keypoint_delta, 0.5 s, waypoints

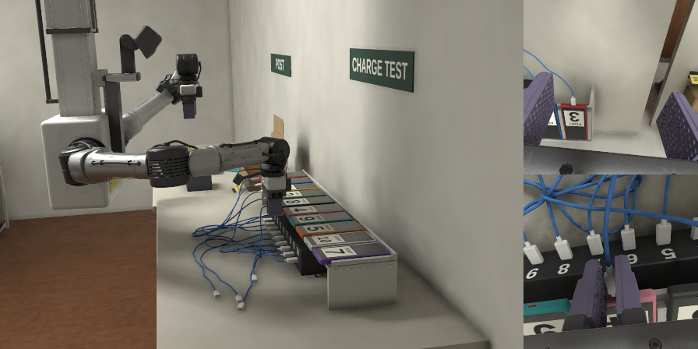R 20 488 1636, 0 100 0, -17 0 99, 12. L -264 265 2126, 0 100 0, -6 0 100, 94. Base. Camera 613, -1 23 97, 100 3 0

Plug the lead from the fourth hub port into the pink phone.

R519500503498500512502500489 L500500500 B500500500
